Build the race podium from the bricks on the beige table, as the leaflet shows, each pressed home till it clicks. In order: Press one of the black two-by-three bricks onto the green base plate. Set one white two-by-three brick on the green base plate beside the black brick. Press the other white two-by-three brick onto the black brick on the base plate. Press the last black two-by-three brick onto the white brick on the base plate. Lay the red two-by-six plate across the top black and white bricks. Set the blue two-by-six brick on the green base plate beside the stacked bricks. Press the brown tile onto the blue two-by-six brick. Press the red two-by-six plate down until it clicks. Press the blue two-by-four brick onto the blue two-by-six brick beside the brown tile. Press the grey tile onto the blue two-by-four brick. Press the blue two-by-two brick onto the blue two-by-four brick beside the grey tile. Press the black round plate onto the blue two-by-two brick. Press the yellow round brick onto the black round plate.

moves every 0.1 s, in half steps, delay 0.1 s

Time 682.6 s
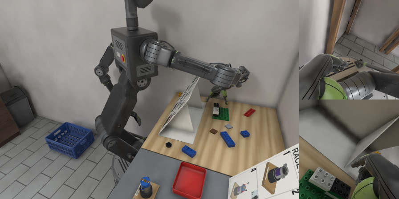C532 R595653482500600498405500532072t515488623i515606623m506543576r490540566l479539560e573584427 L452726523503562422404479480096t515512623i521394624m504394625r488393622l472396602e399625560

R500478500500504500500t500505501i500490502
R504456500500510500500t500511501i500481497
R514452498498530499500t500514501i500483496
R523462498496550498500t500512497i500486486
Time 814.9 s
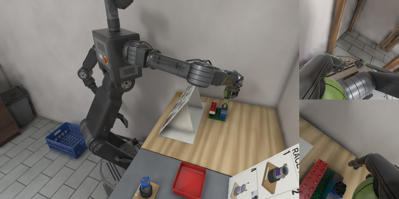C532 R605644470500600500545500589096t515488623i524604625m506606625r490540566l479539560e542570403 L426726517508562422406479473096t515512623i521394624m504394625r488393622l472396602e371625551

R506430545500506500500
R503412558499510502500t500512500i500494499m500488500
R498398562498512503500t500510500i500494499m500488500
R491398562498514503500t500512500i500491500m500488500
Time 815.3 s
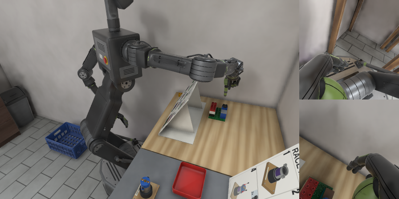C532 R606628479499600500549501587070t515506625i523592626m506592625r490540566l479539560e544566405 L426726517508562422406479473096t515512623i521394624m504394625r488393622l472396602e371625551

R480398562495518504500t500506500i500490500m500488500
R468400562492522505500t500503500i500490500m500495500
R455406560492526505500t500502500i500497500m500495500e515454530
R446410556491528507500i500495500m500496500
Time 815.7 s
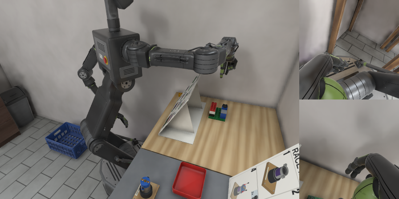C532 R600607492495600497561505579050t515514625i523580626m506580626r490540566l479539560e547560410 L426726517508562422406479473096t515512623i521394624m504394625r488393622l472396602e371625551

R432416553489532507500t500503500
R421426551489534507500t500505499i500495499m500497499r500500499l500500499
R411442548490536508500t500500499i500498500m500499500r499500500l501500500
R402458549492540509500t499500500
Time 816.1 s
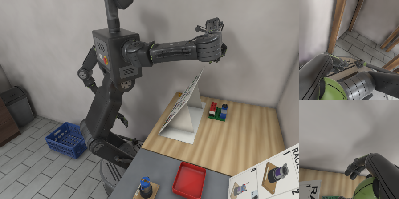C532 R585590503489599491577514562041t515519624i523575625m506575625r490540566l479539559e550550418 L426726517508562422406479473096t515512623i521394624m504394625r488393622l472396602e371625551

R398488547494540506500i500501500m500501500
R395516545498540503500e511466555
R403546538501536498500
R412566531503532495500r501500500
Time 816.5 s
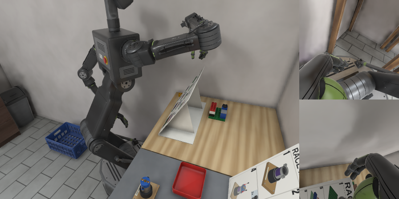C532 R562590512484598493591518536043t515518625i523576625m506576625r490540566l479539560e553542429 L426726517508562422406479473096t515512623i521394624m504394625r488393622l472396602e371625551

R420582525503528495500
R428590523504524493500
R437598523503520490500e517526589
R444600527502512489500e514536599
